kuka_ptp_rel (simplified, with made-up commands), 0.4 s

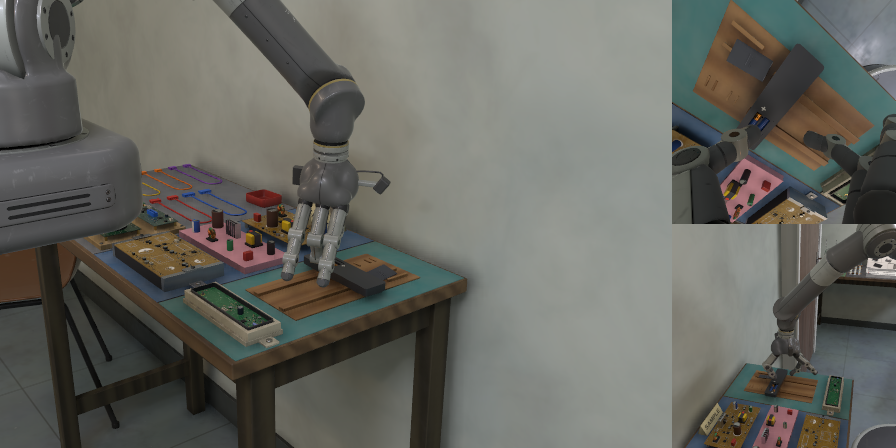R joints -47 65 -38 94 -104 -50 -47, 612 208 63, 3 8 -100, -81 -58 -7, 54, tips 0 -42 167, 30 124 157, 0 35 163, -30 125 157. Torso joints 894. Base. Camera -115 -719 521, 59 74 -33, 78 -62 1

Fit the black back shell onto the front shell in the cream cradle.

PTP_REL {A1 11.73, A2 -5.34, A3 11.54, A4 7.57, A5 22.81, A6 8.03, A7 -13.44}
GRIP(50.3)
SET_thumb({thumb_x 0.0, thumb_y 1.1, thumb_z -1.5})
SET_middle({middle_x 0.0, middle_y 0.4, middle_z 0.1})
